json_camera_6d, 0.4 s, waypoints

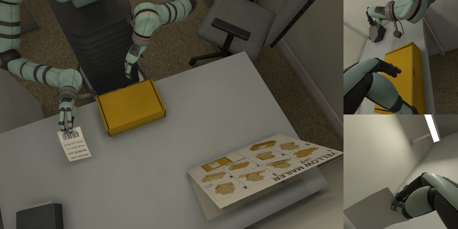R -332 50 797, 7 100 -2, 10 -2 -99, 0, tips 13 35 103, 18 42 105, 1 42 104. L -140 -187 938, 0 29 96, 50 -83 25, 81, tips 12 10 103, 18 -88 105, 3 -90 105. Base. Camera 1760, 6 -37 -93
{"right": {"position": [-0.332, 0.050, 0.797], "rotation": [0.992, -0.065, 0.105, 0.103, -0.025, -0.994], "gripper": 0.000, "thumb": [0.013, 0.035, 0.103], "index": [0.018, 0.042, 0.105], "middle": [0.001, 0.042, 0.104]}, "left": {"position": [-0.140, -0.187, 0.938], "rotation": [-0.865, -0.480, 0.150, 0.502, -0.827, 0.253], "gripper": 0.081, "thumb": [0.012, 0.010, 0.103], "index": [0.018, -0.088, 0.105], "middle": [0.003, -0.090, 0.105]}, "base": [0.000, 0.000, 0.000]}

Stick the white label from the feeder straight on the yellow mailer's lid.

{"right": {"position": [-0.272, -0.012, 0.833], "rotation": [0.991, -0.072, 0.110, 0.108, -0.035, -0.994], "gripper": 0.000, "thumb": [0.016, 0.057, 0.092], "index": [0.016, 0.023, 0.095], "middle": [0.004, 0.034, 0.100]}, "left": {"position": [-0.102, -0.152, 0.927], "rotation": [-0.800, -0.567, 0.195, 0.598, -0.781, 0.182], "gripper": 0.081, "thumb": [0.012, 0.010, 0.104], "index": [0.018, -0.088, 0.104], "middle": [0.003, -0.090, 0.105]}, "base": [0.000, 0.000, 0.000]}
